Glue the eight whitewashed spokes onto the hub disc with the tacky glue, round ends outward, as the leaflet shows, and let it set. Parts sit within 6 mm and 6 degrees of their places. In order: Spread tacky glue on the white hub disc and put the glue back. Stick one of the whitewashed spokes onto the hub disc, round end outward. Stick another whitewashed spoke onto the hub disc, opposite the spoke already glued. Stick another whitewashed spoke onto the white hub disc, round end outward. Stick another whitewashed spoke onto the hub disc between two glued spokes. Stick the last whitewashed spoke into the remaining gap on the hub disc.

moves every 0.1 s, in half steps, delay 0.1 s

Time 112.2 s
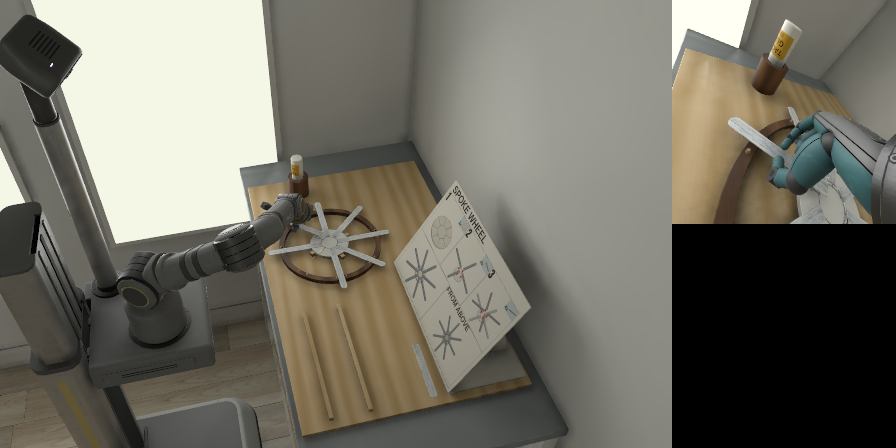C544 R469826586482598511552500585006t514525591i515550592m506538553e445748489

R500510500500498500500
R500520500
R500524500
R502520500
R504512496
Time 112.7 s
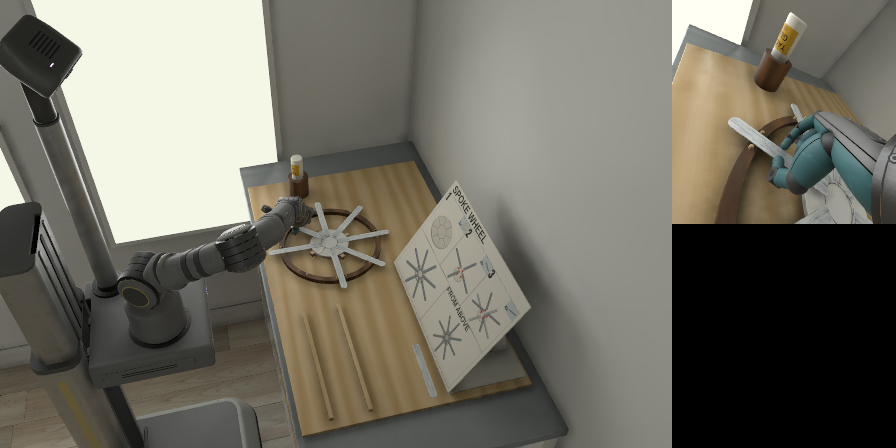C544 R469829587482598511551500586006t514525591i515550592m506538553e446750490

hold
R506502494
hold
hold
hold
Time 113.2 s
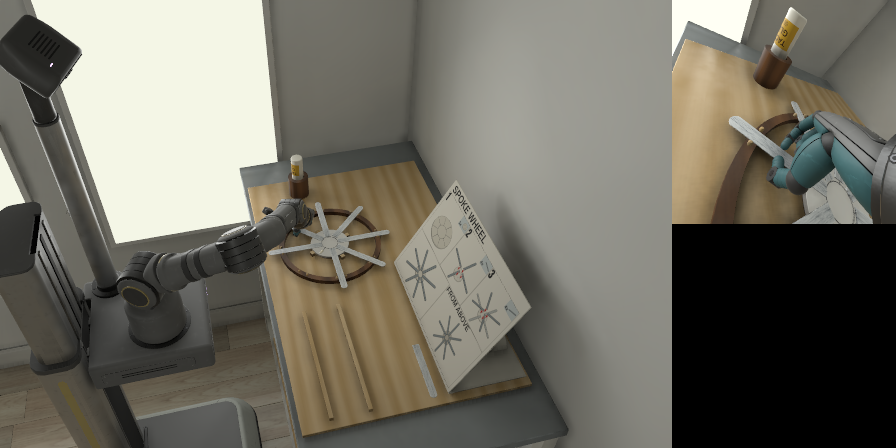C544 R469830586482598511551500586006t514525591i515550592m506538553e446750490

hold
Rt500503499i501496499
Rt499500500i500499500
Rt500499500i500501500
Rt500498500i500502500
Rt500497500i500503500
Rt500496500i500504500
Rt500495500i499508500m500499504
Rt500498500m500500505
Rm500500506
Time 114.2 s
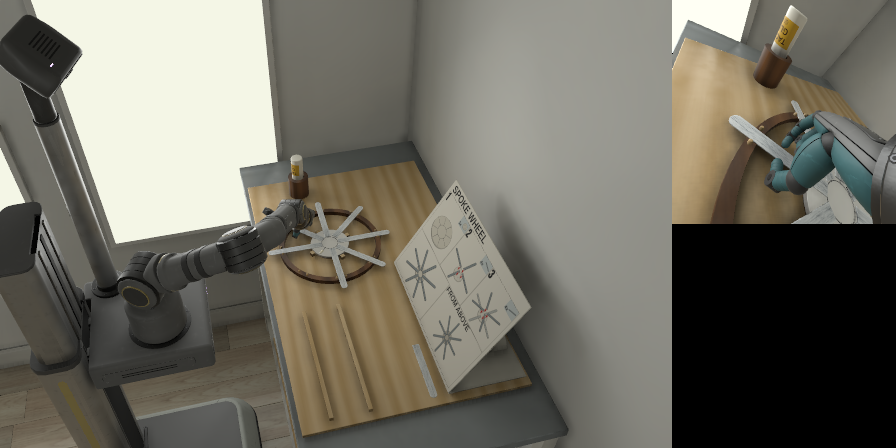C544 R469830586482598511551500586014t514520590i515556592m506537554e446750490

Rm500500505
R500492500m500500504
R500484500m500499503
R505470486500502500500
R517458465502508498500
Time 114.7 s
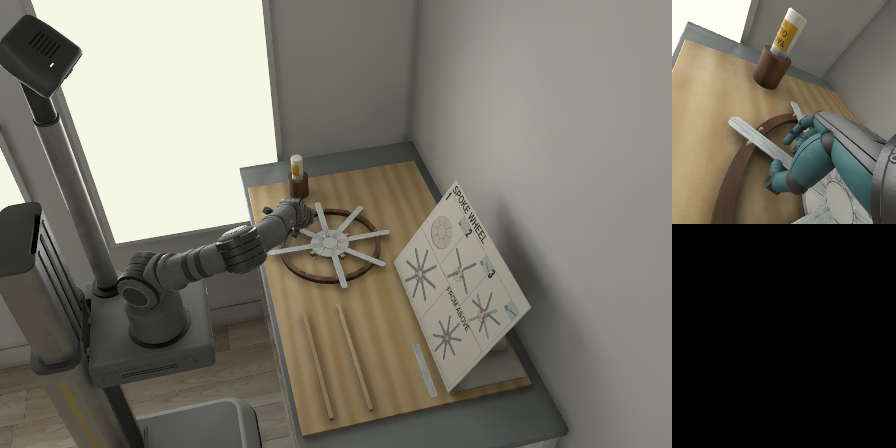C544 R469829586482598511551500586015t514520591i514559592m506537561e446750489

R531452436504514498500m500500501e477478438
R543456409504518498500e468480421
R551464390504520498500e463488411
R555474382502522498500e459492411
R558480380504522496500e459500415
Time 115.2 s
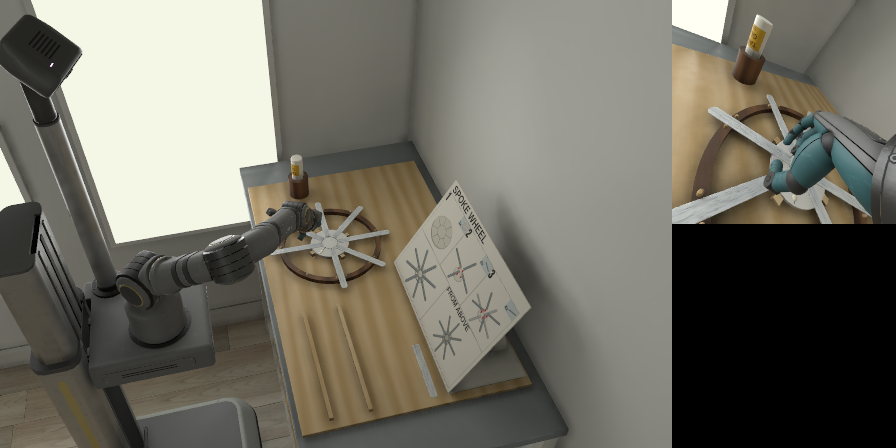C544 R478820569485598515561497579015t514520591i514559592m506536562e439745472

R558484380504524496500e458508418
R558488378502522496500e456514424
R558488378502522496500e457518430
R558492378502522498500e457522436
R558494378504524496500e460524443
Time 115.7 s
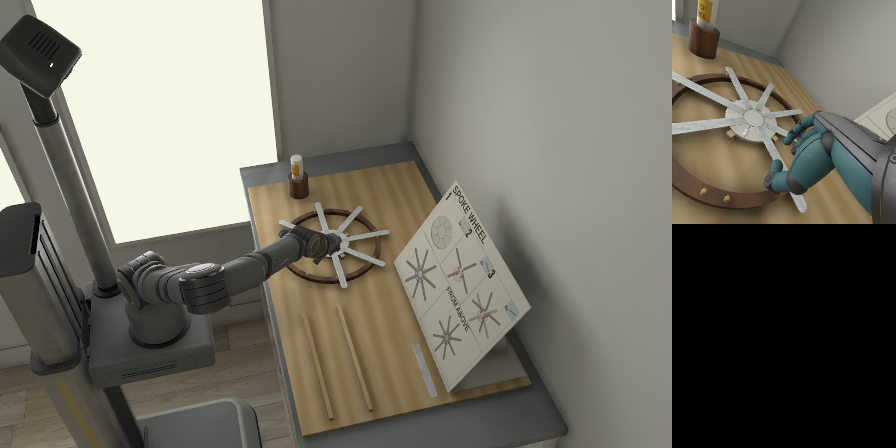C544 R491816543491598520574493567015t514520591i514559592m506536562e429748455

R560496378502524496500e462526449
R560496378502522496500
R558498380502522496500
R558500380502522496500
R558502380500522496500
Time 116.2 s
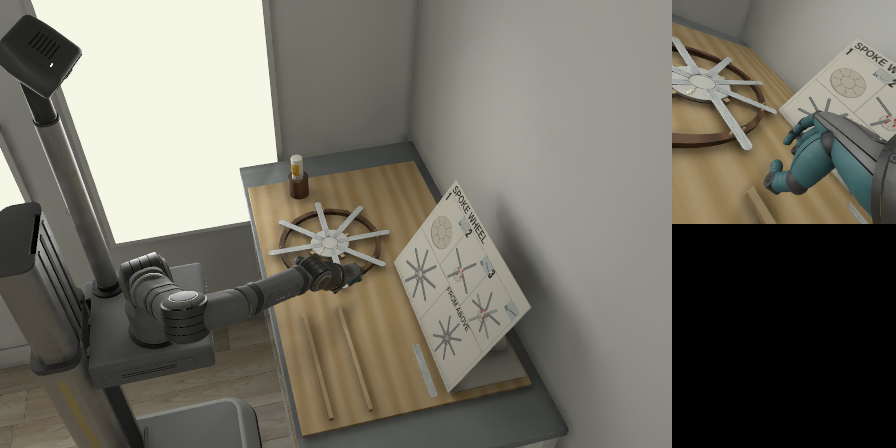C544 R504816516497597523584489553015t514520591i514559592m506536562e421755445

R558504378500522496500e484536475
R558506378502524496500e486538477
R558508380502524494500e493540481
R557512382500524494500e497538486
R557516382500522494500
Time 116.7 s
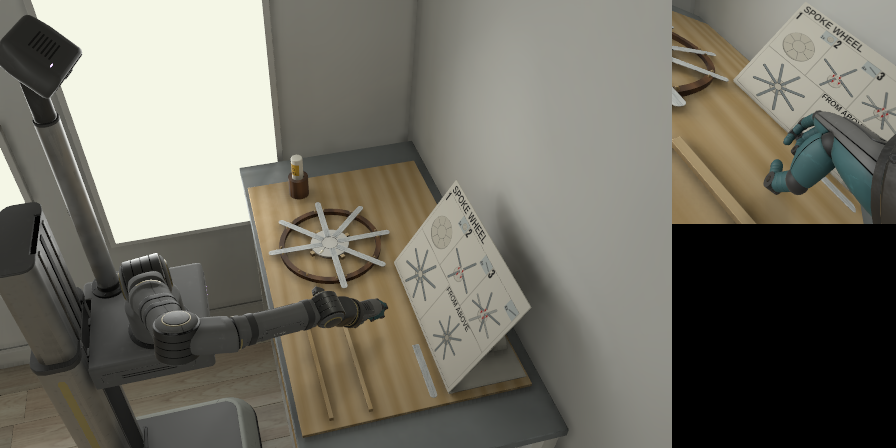C544 R517817489505597525592486537015t514520591i514559592m506536562e419763440

R553524390500522496500
R546534405500520496500
R531538434500514496500
R517536465500508498500
R507526489
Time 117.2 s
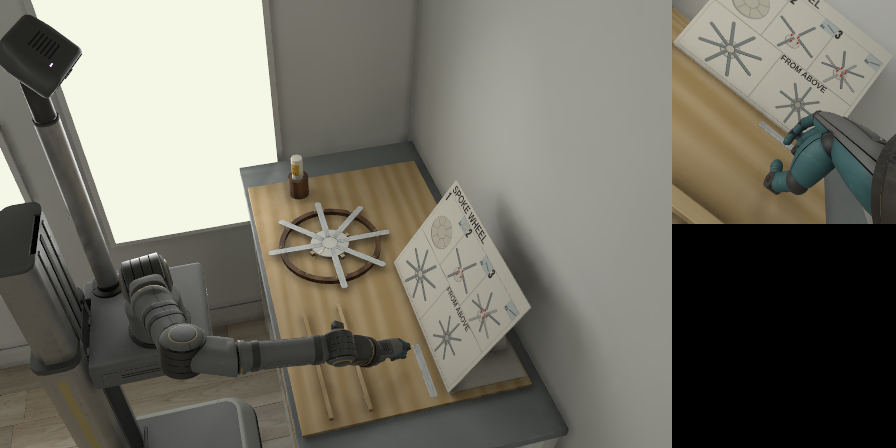C544 R527823468511596525596483524015t514520591i514559592m506536562e421772439

R502512500
hold
hold
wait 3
R500500502
hold
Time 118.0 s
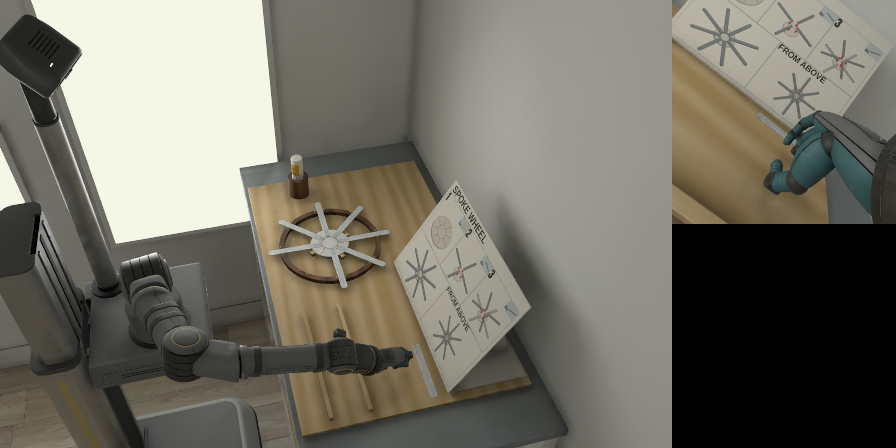C544 R527826468511596525596483523015t514520591i514559592m506536562e421772440

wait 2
Rt503502501i500502501m500500501
Rt520511502i499517506m499499512
Rt536528496i501540503m498524538
Rt539543485i503549494m498568537
Rt522551474i508543484m499587514
Rt500545473i507522489m500569491
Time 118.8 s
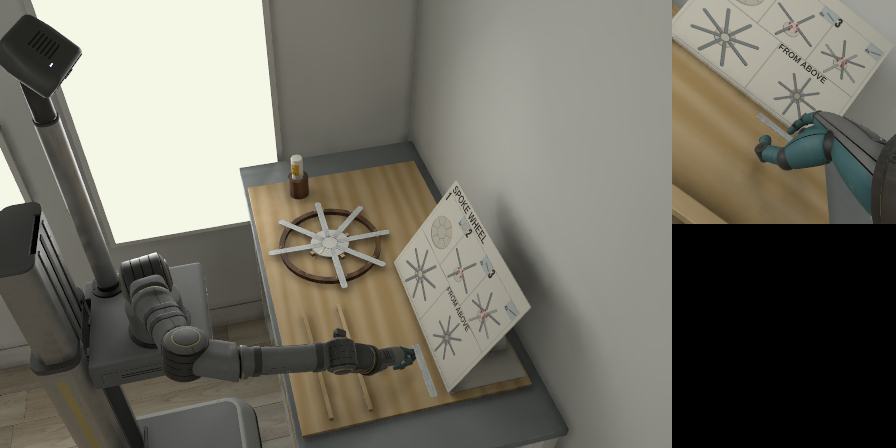C544 R527826468511596525596483523026t554550586i515602594m503574606e421772440

Rt490530480i506510493
Rt489514491i503504496
Rt493504499i501503496m500506493
R500514500t496501501
R500540500
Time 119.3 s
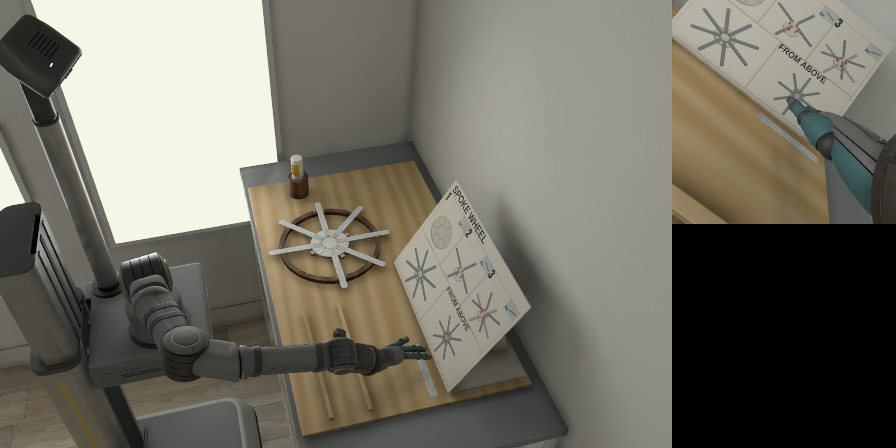C544 R527826468511596525596483523023t549587562i522619583m503625590e421772440

R500560500m500502498
R500562502
R500548502
R500532502
R494516500498500504500
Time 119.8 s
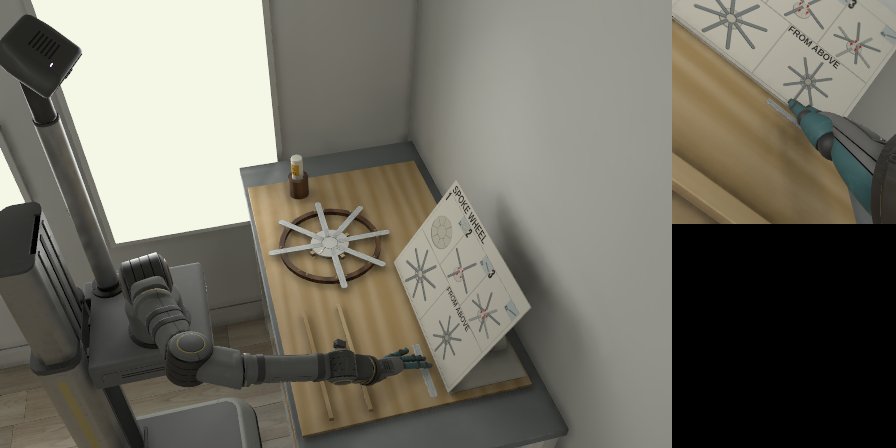C544 R527837468511596525596483523025t546587563i522620581m503629585e422778440

R482502497495500510500e496490498
R472492494495500516500
R470488494497500516500m500498503
R470486494497500518500
R470486494496500520500m500497504
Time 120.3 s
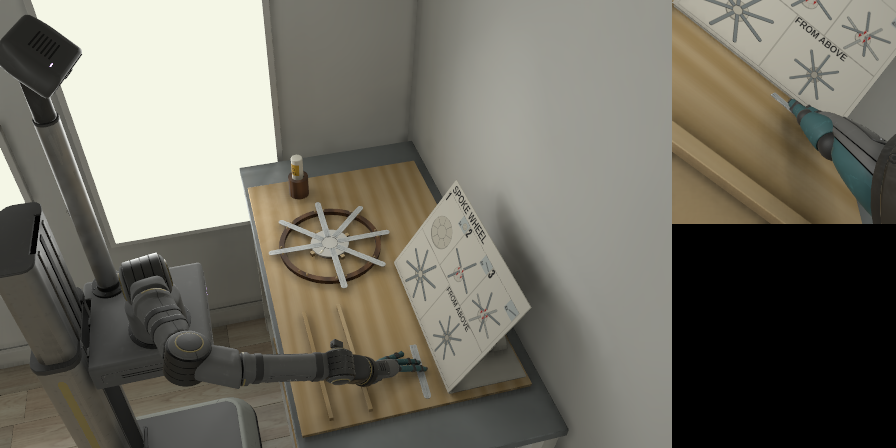C544 R523837467504597522597491524026t546587563i522620581m504631583e421774439

R474480494497500518500
R484472497m500496504
R498458500494500504500
R510438503488500499500m500499500
R534428505480500496500m500502498
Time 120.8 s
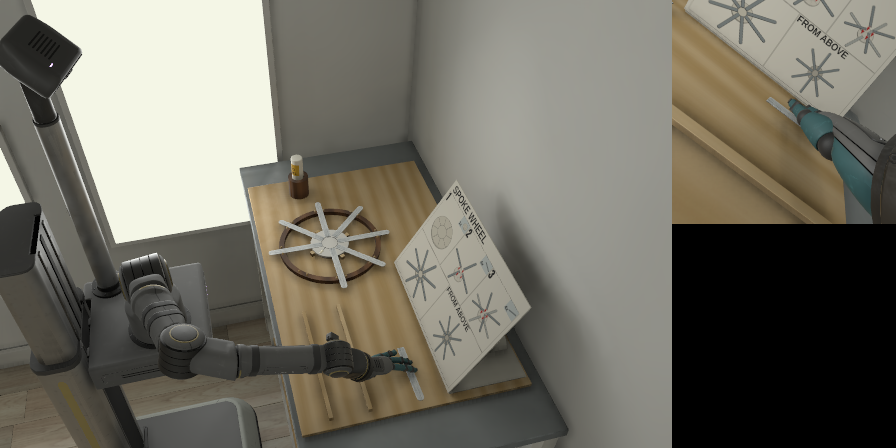C544 R518831466496598519597500524024t546587563i522620581m504627588e420766440

R566430505474500494500
R578442506472500494500e560478551
R568458505478500494500
R542472503486500495500
R520486500
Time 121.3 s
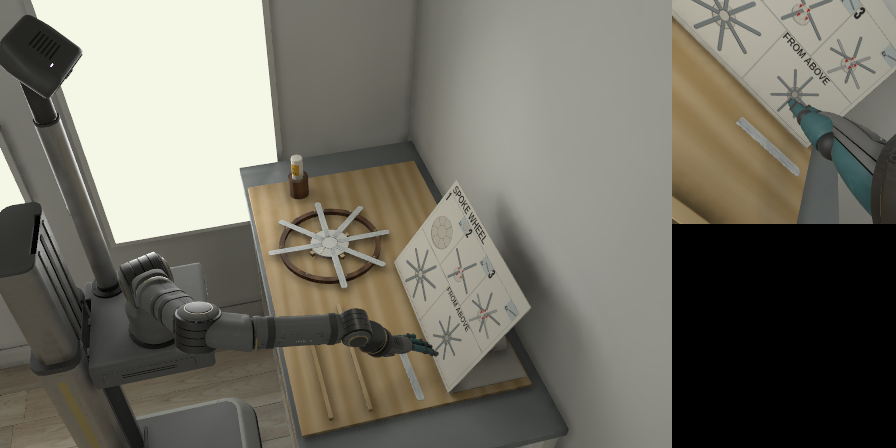C544 R531818466499600502597500524025t546587563i522620581m504629586e430761449

hold
hold
hold
Ri500500501
Rt509494503i499496505m499493506
Rt519473517i495487513m499464520
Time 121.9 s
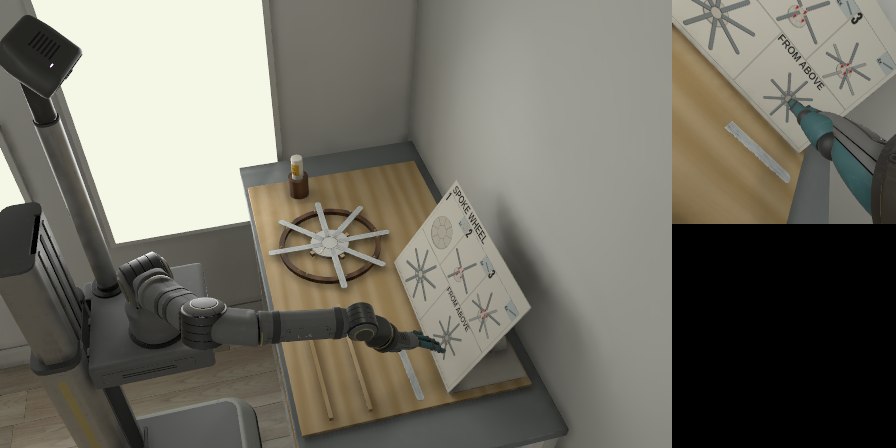C544 R533817466500600500597500524025t548586563i522620582m504628587e430761450

Rt512447532i492476519m500424508
Rt484426539i492476517m501418477
Rt452424527i495480511m502443461
Rt454448512
Rt469471500
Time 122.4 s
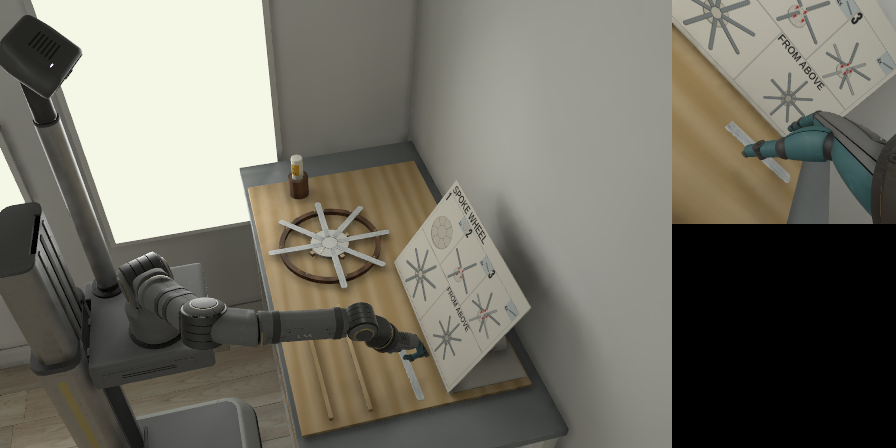C544 R533817466500600500597500524045t535508606i513592602m505538572e430761450

Rt488488497i500498501m500499494
Rt494495498m500500496
hold
R502500500t498506501i500497501
R506506502t500510499i500492502
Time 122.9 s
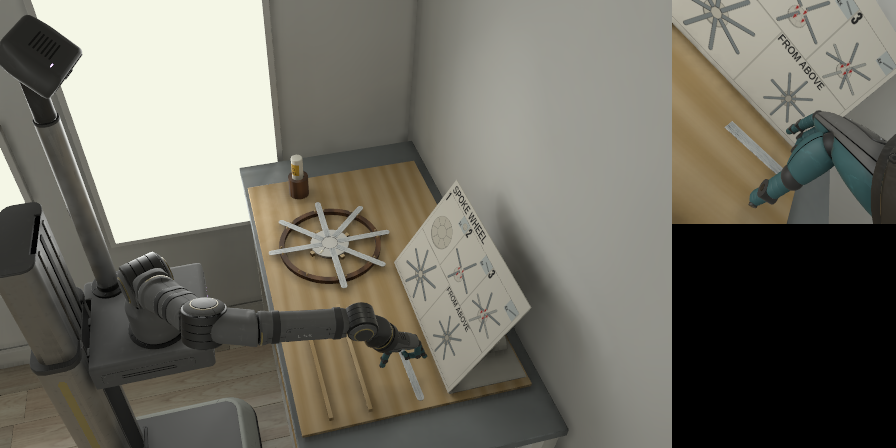C544 R533817466500600500597500524059t513491603i513589604m505537563e430761450

R510514503t500514494i500489497
R512518503t500514487i500488492
R514518501t500511488i500488486
R514514503t501510492i500490489
R514514503t501511497i500490494
